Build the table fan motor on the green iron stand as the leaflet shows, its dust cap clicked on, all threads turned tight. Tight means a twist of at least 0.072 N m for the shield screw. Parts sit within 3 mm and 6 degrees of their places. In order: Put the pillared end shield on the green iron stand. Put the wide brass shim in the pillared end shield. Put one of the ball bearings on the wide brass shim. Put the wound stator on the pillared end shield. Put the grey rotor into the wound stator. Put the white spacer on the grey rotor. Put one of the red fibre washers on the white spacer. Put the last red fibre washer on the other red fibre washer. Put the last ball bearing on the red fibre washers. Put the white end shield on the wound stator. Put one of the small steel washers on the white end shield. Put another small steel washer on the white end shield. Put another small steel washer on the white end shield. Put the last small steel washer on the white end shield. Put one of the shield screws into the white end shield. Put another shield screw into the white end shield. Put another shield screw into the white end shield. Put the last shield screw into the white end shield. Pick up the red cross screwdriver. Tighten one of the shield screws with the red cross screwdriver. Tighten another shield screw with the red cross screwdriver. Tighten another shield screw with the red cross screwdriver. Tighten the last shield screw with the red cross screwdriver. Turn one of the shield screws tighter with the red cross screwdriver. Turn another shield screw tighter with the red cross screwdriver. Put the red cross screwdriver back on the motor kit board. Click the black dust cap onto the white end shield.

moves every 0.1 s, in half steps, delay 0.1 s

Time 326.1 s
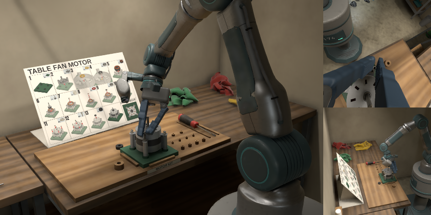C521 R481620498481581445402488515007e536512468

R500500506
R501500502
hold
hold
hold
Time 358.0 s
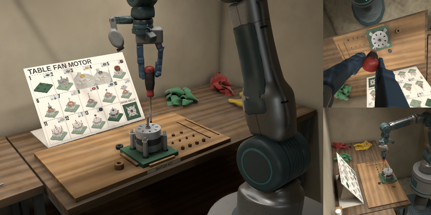C521 R483583530499600501400499501031e542506455

R509502514501626502500
R511502513500628500500
R513502508502628499500
R519502506503628501500
R520502501502626499500
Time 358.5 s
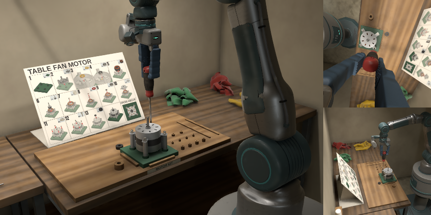C521 R486583533500600501466499594031e542506456

R519502500500626500500
R517502494500628500500
R516502492500620500500
R510502492501578497500
R505502496499532498500
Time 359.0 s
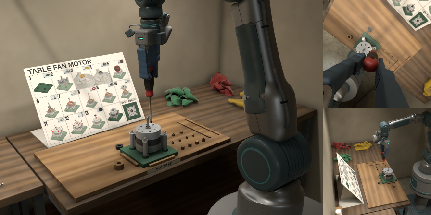C521 R490584533500600500559500580031e543506455

hold
hold
hold
R503494497
R501488497501492497500
R496486499501452497500
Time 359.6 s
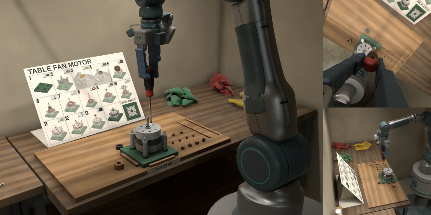C521 R490583533501600500560499580031e544506455

R490488501501406497500
R486494503500380500500
R485496499500376500500
R485498495500376500500
R486496490502374499500
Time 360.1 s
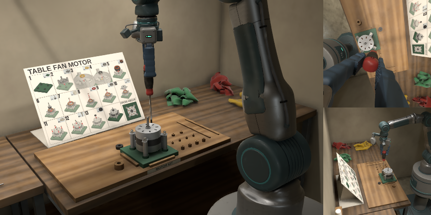C521 R487582533501600501480499598031e542506456

R489496487500374500500
R491496486500374500500
R495498485500374500500
R498498484500374500500
R502498482500374500500
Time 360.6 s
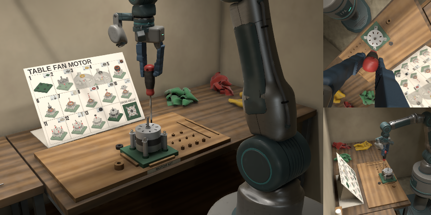C521 R484582530499600502401499516031e543505453

R505496483500374500500
R507498485499374498500
R510498486501374497500
R513498489501374497500
R516496492502374499500
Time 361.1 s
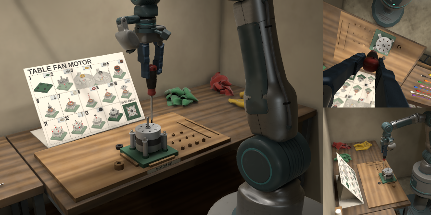C521 R485582527498600501433499426031e544505452

R518496496499374498500
R516498498499374498500
R516498503501374497500
R517498505502374499500
R515496507502374499500
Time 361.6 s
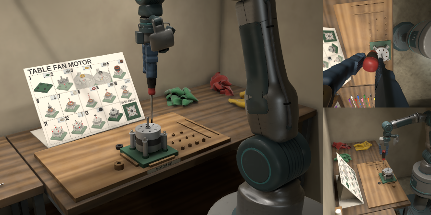C521 R489582527499600499535499406031e546504451

R512498510502374499500
R507498513501374497500
R505498513501374497500
R501496515502374499500
R498496513502382499500
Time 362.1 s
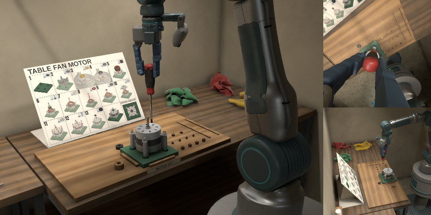C521 R491582530501600499599499489031e545505453

R499496509502424499500
R501498502500468500500
R501498497501494502500
R501498497
hold
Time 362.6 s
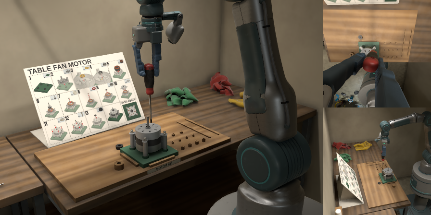C521 R491582531501600500594499534031e544505454

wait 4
R501500497
R501502497
R501508497
R501510497500508500500
R501508491498548501500
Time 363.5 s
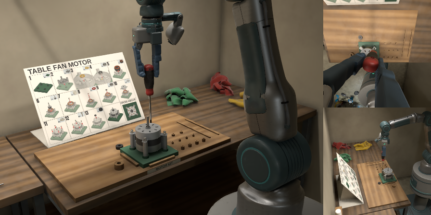C521 R491583531501600500594499534031e544505454

R503508486498594501500
R501508480498620501500
R497508480498626501500
R493508481498628501500
R489508483496628501500
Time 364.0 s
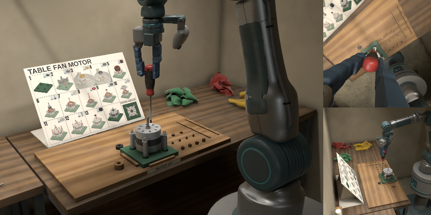C521 R491583529499600500592501461031e546505452

R486508486496628501500
R485508488496626501500
R485508493494626502500
R484508497495626504500
R484508502495628504500
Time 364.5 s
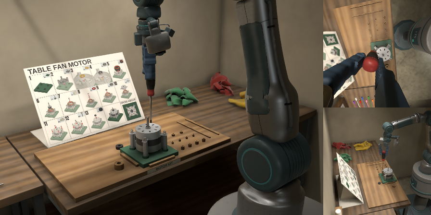C521 R487583526499600502507502400031e545504450

R485508505495628504500
R488508508495628504500
R491508510497628503500
R495508510497626503500
R498508513498626505500
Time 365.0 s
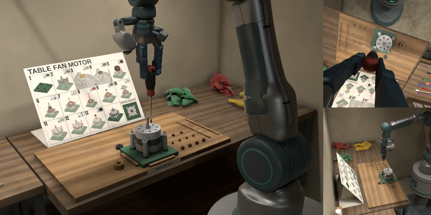C521 R483583529499600502409500459031e542506454

R503508514498628505500
R505508515499628503500
R508508512499628503500
R512508510499628503500
R517508507499628503500
